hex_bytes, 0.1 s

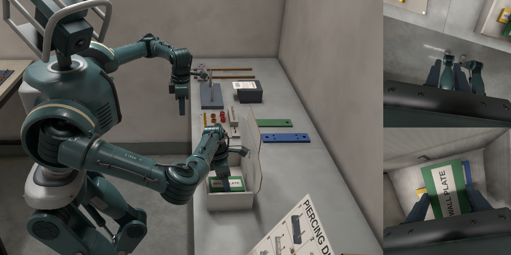R 119 849 951, 24 97 2, 5 1 -100, 75. L -37 683 1171, 1 100 0, 6 0 -100, 25. Base. Camera 889, 0 55 84, 100 0 0

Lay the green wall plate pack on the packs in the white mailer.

8007FF807800800800444800800800800800800C57800800800
